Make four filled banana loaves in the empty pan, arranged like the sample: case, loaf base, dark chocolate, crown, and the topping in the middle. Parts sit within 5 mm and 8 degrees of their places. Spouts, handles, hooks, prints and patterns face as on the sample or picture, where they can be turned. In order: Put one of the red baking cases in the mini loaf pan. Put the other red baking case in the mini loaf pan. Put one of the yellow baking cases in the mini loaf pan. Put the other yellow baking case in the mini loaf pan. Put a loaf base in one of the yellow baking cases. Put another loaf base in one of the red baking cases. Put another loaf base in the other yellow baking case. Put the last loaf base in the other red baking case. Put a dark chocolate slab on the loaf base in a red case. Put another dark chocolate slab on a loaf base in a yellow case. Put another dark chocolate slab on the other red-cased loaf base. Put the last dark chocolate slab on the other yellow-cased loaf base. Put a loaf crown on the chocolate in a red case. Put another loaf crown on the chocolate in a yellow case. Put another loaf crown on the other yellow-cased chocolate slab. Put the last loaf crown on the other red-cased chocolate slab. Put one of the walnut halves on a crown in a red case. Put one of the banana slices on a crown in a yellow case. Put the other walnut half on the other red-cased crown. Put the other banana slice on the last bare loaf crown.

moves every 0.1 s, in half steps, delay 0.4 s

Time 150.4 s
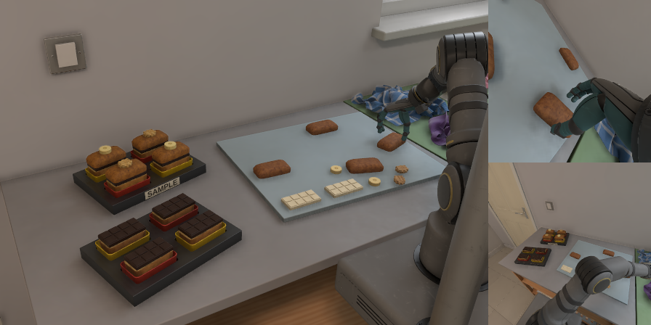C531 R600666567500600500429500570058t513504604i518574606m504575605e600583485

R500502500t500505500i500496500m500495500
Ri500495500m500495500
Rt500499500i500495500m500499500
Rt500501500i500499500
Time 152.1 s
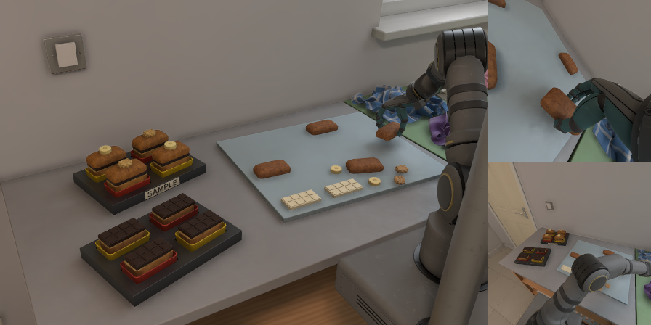C531 R596660565500600500429500570041t513513604i518566605m504567605e598580483

R376492419
R376498419
R376498419500500500500t501504500i499497500m500497500
R376500419
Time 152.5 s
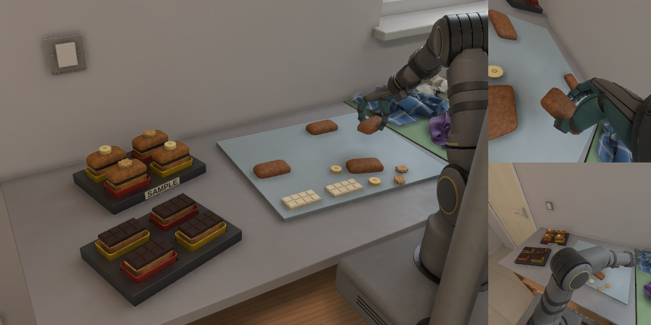C531 R579652554500600500429500570040t513514604i518566605m504566605e592570470

R377498420
R377500420
R376498422
R375500421t500505500i500497500
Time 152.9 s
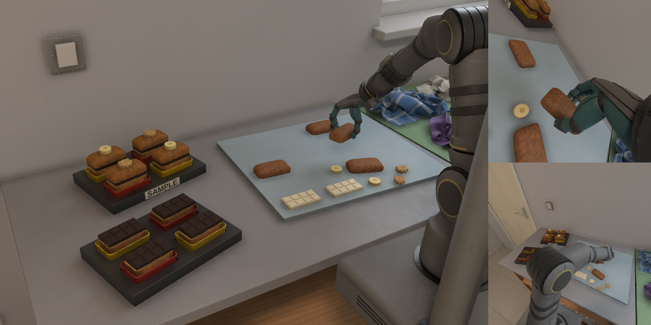C531 R559651541500600500429500571039t513514604i518566605m504566605e589565459

R375498421
R376498419
R376498419
R375498421
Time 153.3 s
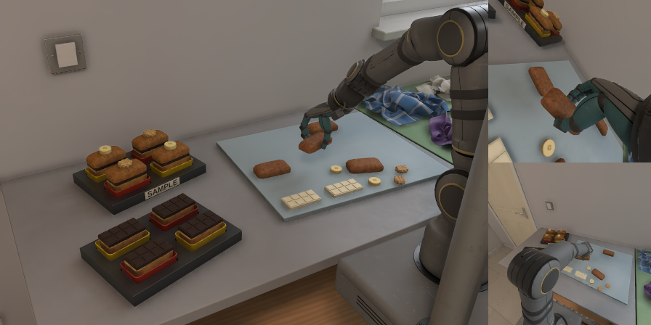C531 R539651528500600500429500571038t513514604i517565605m504565605e586562452

R375498421
R375498421
R376500419t499504499m500498500
R376500419e428526457
